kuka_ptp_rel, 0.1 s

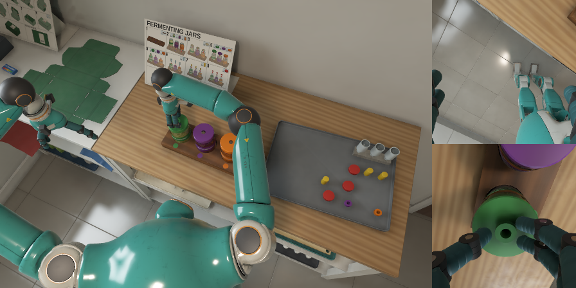R joints 103 32 -77 67 -82 91 69, 541 -36 154, 0 -1 -100, -98 22 0, 26, tips 0 -22 146, 12 21 147, -12 21 146. L joints 113 80 -69 102 -63 109 -38, 397 272 341, 0 0 -100, 0 -100 0, 126, tips 0 75 145, 12 -74 147, -12 -74 147. Torso joints 480. Base. Camera -73 -181 1088, 46 1 -89, -11 -99 -7

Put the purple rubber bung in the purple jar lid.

R: PTP_REL {A1 0.28, A2 0.07, A3 0.13, A4 -0.11, A5 0.19, A6 0.31, A7 -0.08}
R: GRIP(29.7)
R: SET_thumb({thumb_x 0.0, thumb_y -3.2, thumb_z 0.0})
R: SET_index({index_x 0.0, index_y 2.3, index_z 0.0})
R: SET_middle({middle_x 0.0, middle_y 2.5, middle_z 0.0})
